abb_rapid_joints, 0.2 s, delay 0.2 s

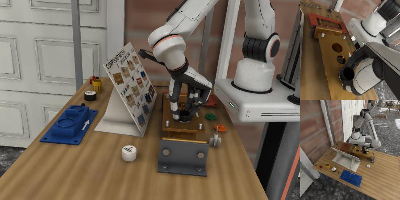R joints -34 28 102 -34 105 146, 411 211 122, -1 0 -100, -81 -58 1, 43, tips 21 33 176, 33 97 178, 9 97 178, -14 61 79, -31 60 72. Torso joints 575. Base. Camera 647 993 516, -13 -91 -40, -99 12 6
MoveAbsJ [-34.2,28.5,101.7,-34.0,105.4,145.6], vmax, fine, tool0;
g_MoveTo 42.9;
Set_thumb [21.1,32.8,176.3];
Set_index [33.5,96.9,177.6];
Set_middle [9.4,97.1,177.6];
Set_ring [-14.2,60.6,79.2];
Set_little [-31.2,59.6,71.8];
Set_torso [575.3];
Set_base [0.0,0.0,0.0];

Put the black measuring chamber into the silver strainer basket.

MoveAbsJ [-34.2,28.4,101.9,-33.8,105.1,145.7], vmax, fine, tool0;
g_MoveTo 46.8;
Set_thumb [21.0,31.4,176.4];
Set_index [33.5,98.5,177.7];
Set_middle [9.4,99.7,177.6];
Set_ring [-14.8,60.3,79.6];
Set_little [-30.6,59.5,71.8];
Set_base [-0.1,0.0,0.0];
